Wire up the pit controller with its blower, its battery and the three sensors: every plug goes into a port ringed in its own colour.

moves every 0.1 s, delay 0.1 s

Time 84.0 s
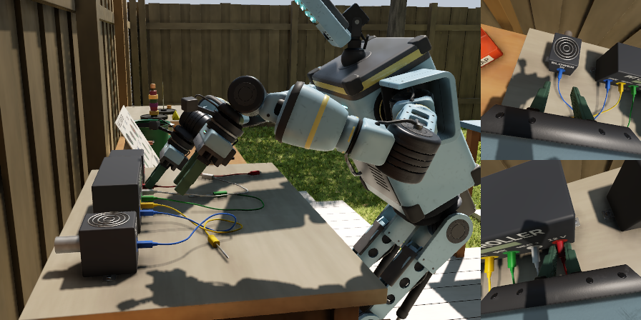C514 R436597564438578490484500599031e508557638 L468569473439578490484500599040e574550469

hold
R500500500
R503495500
R506489501
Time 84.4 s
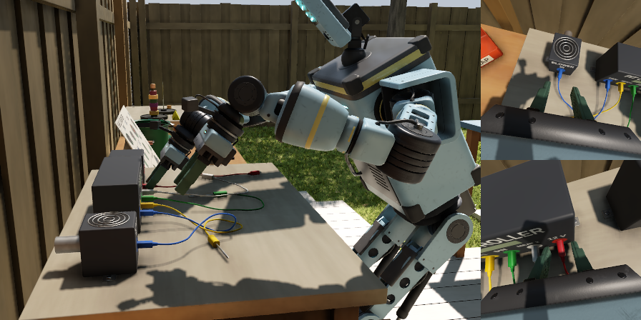C514 R437597564438578490484500599040e508557638 L468569473439578490484500599040e574550469

R512479503500498500500
R517474505500495500500
R517481507500489500500
R514493508500484500500
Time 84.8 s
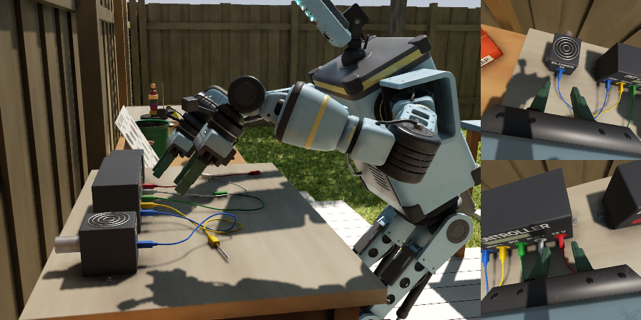C514 R442588565439578486479500598040e505555643 L468569473439578490484500599040e574550469

R512500509500481500500
R512501508500481500500
R512502508500481500500
R513501509500480500500
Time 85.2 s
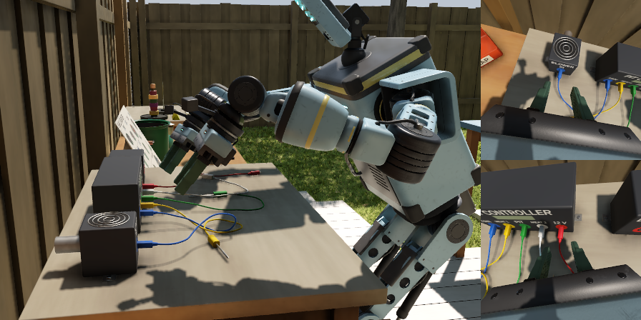C514 R448587569444578471453500588040e502557657 L468569473439578490484500599040e574550469

R513501509500480500500
R513501509500481500500
R513502509500481500500
R513501509500481500500
